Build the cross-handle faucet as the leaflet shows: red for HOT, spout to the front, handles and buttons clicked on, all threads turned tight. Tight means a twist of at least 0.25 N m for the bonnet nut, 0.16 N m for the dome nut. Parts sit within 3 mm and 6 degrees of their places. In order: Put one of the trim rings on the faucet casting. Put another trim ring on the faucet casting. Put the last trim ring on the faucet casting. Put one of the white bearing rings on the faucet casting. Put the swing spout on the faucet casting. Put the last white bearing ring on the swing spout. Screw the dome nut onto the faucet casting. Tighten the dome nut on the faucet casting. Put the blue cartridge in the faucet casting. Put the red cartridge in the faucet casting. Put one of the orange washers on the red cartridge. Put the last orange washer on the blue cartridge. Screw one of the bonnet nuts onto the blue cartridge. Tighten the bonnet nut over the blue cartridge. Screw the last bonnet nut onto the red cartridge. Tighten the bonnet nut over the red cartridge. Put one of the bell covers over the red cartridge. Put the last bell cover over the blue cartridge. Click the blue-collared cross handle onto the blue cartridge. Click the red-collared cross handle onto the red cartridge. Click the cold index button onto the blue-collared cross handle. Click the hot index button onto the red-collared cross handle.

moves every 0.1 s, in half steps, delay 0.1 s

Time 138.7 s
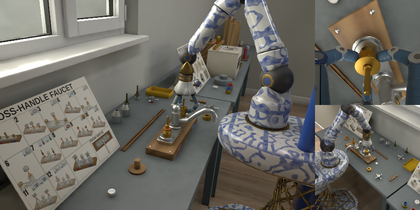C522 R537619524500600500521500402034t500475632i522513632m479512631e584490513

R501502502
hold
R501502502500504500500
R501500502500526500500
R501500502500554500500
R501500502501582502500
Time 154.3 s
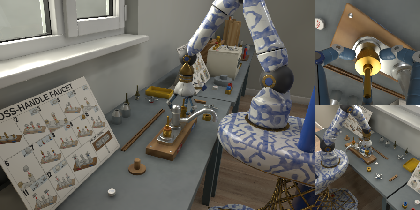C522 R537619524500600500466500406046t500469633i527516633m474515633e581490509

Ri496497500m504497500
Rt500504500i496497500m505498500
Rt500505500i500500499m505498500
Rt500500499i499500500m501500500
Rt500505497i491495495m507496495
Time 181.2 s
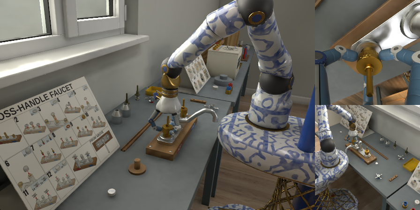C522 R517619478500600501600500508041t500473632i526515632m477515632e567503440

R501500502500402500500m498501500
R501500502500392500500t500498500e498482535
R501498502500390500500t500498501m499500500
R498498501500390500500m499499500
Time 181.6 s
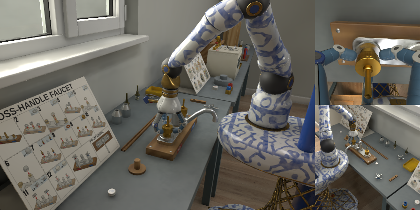C522 R518620478500600500569500572044t500470632i526515632m475516632e567498447

R498498501500392500500
R498500501500392500500
R500500500500392500500
R499498503500390500500
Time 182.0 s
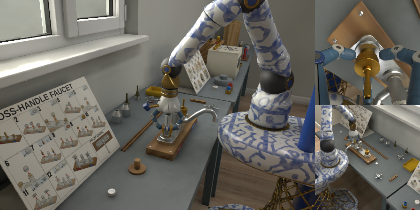C522 R517619478500600500497500600045t500469632i527515632m474515632e566495455

R501498502500390500500
R500500500500392500500
R500500500500392500500
R498500501500390500500
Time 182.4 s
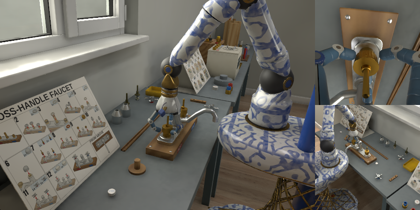C522 R517619478500600500425500566045t500469632i527515632m474515632e566493463

R500500500500392500500
R500500500502392499500
R500498500502390499500
R500498500500390500500e500498523
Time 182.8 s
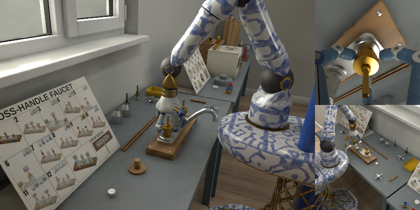C522 R517619478500600501400500492045t500469633i527515632m474515632e566492470

R500500500500392500500
R502500499500392500500
R502500499500392500500
R500500500502392499500
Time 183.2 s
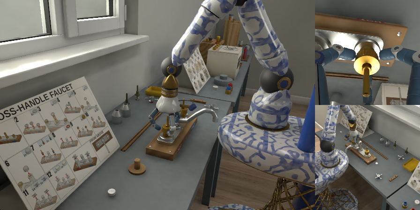C522 R517619478500600500437500422045t500469633i527515632m474515632e566491475

R500500500502394499500
R502500499501410497500
R503500501499432498500
R500500500500462500500
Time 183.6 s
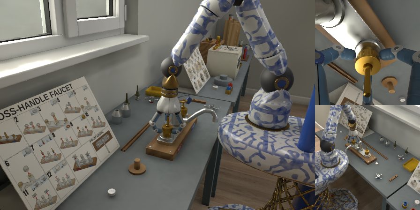C522 R518619477501600500503500400045t500469633i527515632m474515632e566491481

R500500500500486500500
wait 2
Rt500501500i498499500m502499500
Rt500503500i496498500m504498500
Rt500503500
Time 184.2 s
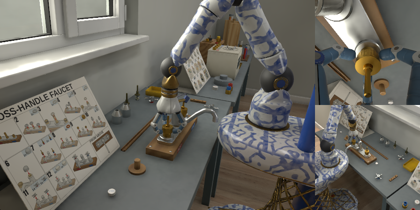C522 R517619477501600500514500401045t500469633i526515632m474515632e566491482

Rt500506500i501500500m504498500
Rt500505500i501500500m504497500
Rt500499500m504497500
Rt500502498i494497497m503498498
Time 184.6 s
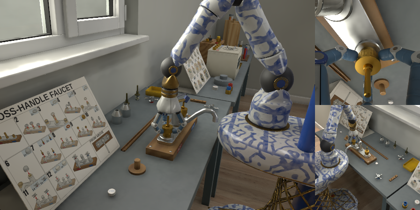C522 R517619477501600500514500401038t500474633i526515633m478513633e566491482

Rt500507495i487493493m510494493
R501500502500504500500t500511494i484491491m513492491
R501498502500528500500t500510495i486492492m512493492
R500498500501556502500i487492493
R500498500499586503500
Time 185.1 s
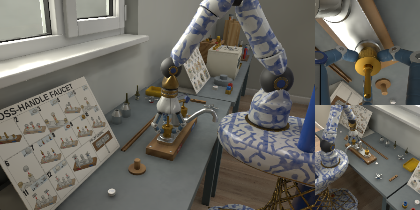C522 R518620477501600500506500400035t500474632i523514632m479512632e566491482

R497498499498606501500t500511495i485491492m514492491
R497498499498616501500t500512493i483490490m516491489
R497498499498618501500t500514492i481489488m517490488e501500463
R497498499498618501500
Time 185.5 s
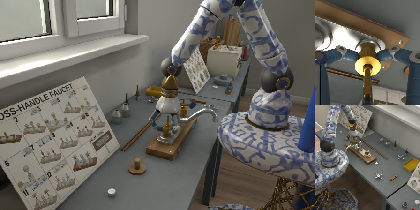C522 R518620478500600500439501421035t500474632i523513632m480512632e566491477

R497498499498618501500
R497498499501616502500i483490489
R497498499501616502500
R495498498499616503500
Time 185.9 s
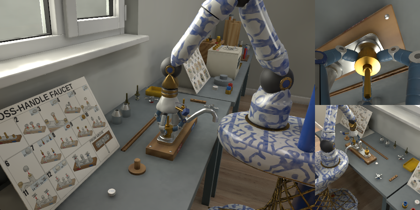C522 R518620478501600500400501495035t500474632i522513632m479511632e566492469

R496498500499618503500
R496498500501618502500
R496498500500616500500e501510459
R495498498501618502500
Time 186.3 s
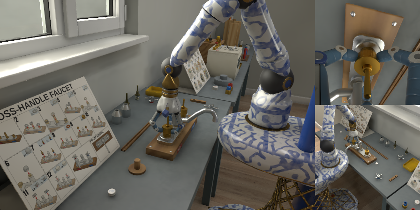C522 R518620478501600500431500572035t500474632i522513632m478510632e566493463

R497498497501616502500i485488489m520492487
R497498499501616502500
R496498500500618500500
R495498498500618500500
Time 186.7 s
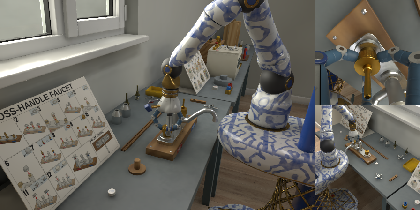C522 R518620478501600500510500599035t500474632i521514632m478511632e567495455

R495498498500616500500e501520452
R497500499500616500500
R497500499500618500500
R497500499500616500500
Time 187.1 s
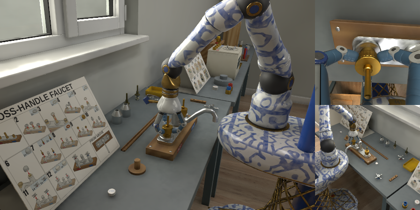C522 R518620478500600500582500557035t500475632i522514632m479512632e566499446

R497500499500612500500
R497500499500596500500
R497498499499576498500e499526464
R499498498499542498500
